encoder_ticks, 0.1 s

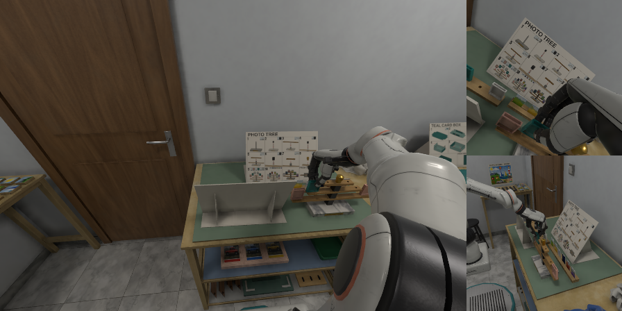R joints 42 -8 111 18 58 -71, 503 -253 188, 6 0 -100, 100 -4 6, 7, tips 22 51 177, 34 78 179, 9 79 178, -14 61 80, -31 59 72. Torso joints 387. Base. Camera 30 147 635, 84 -8 -53, -9 -100 0
2531,1956,3308,2251,2707,1236,7,22,51,177,34,78,179,9,79,178,-14,61,80,-31,59,72,387,0,0,2048

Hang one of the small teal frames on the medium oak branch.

2529,1956,3308,2250,2707,1239,6,22,50,177,34,79,179,9,80,178,-14,61,80,-30,59,73,387,0,0,2048
